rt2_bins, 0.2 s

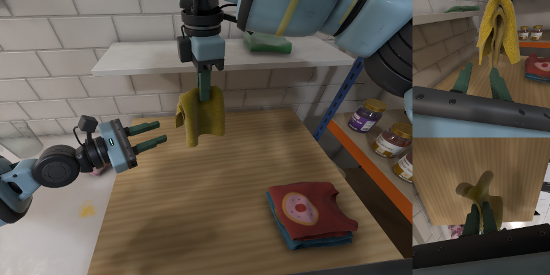R 505 -38 1182, 1 0 -100, -99 -17 0, 8. L 496 79 1082, 47 -88 -8, -84 -42 -34, 34. Base. Head -6 45. Camera 152 -8 1392, 71 -7 -70, -10 -99 0

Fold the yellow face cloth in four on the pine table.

0 128 128 128 128 128 128 240 134 119 127 128 128 126 199 128 128 128 128 128
